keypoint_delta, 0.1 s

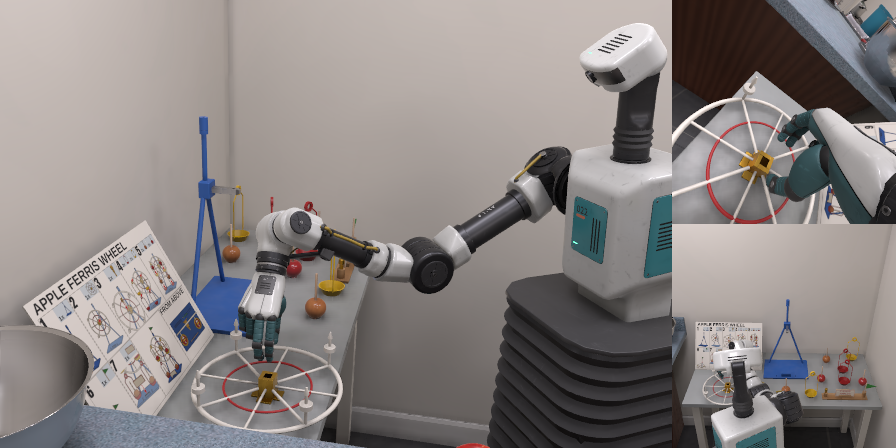R -99 633 1068, 0 100 0, -18 0 -98, 47, tips 15 16 124, 24 78 125, 6 78 125, -10 40 66, -21 39 60. Base. Camera 738, 1 34 94, 100 -4 0

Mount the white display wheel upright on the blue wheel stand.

R498505497500499496500500505t500500500i500500500m500499500r500500501l500500500 B500500500
